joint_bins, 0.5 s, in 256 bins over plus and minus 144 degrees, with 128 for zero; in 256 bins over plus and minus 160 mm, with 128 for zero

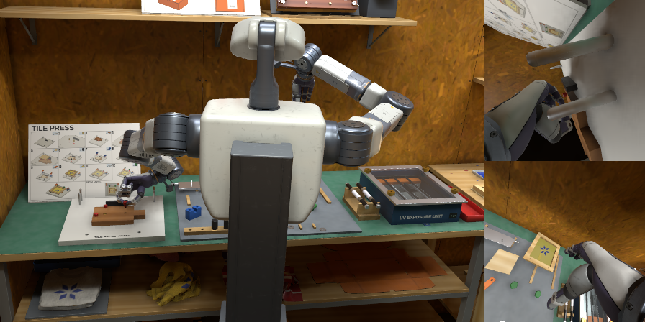R joints 91 33 -67 97 -119 94 -124, 612 -125 406, 0 0 -100, 100 0 0, 96, tips 15 -12 123, 21 106 124, 4 106 125, -13 107 122, -28 104 102. L joints 64 32 -99 47 45 -114 72, 479 478 55, -83 29 -47, -30 -95 -5, 3, tips 18 -33 106, 18 -57 108, 7 -45 65, -10 -42 58, -21 -41 52. Torso joints 821. Base. Camera -1159 13 869, 93 3 -36, 4 -100 4

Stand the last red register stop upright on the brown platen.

128 128 128 128 128 128 128 255 128 128 128 128 128 128 128 128 128 128 128 128 128 128 128 128 127 128 127 128 129 128 0 128 128 128 128 128 128 128 128 128 128 128 128 128 128 128 128 128 128 128
